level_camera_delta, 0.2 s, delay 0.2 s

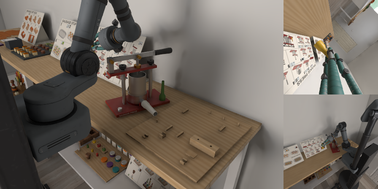R -258 299 1083, -72 35 60, -65 -2 -76, 26. Base. Camera 546, 0 47 88, 100 0 0

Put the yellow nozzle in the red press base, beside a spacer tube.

R551451413500495501475
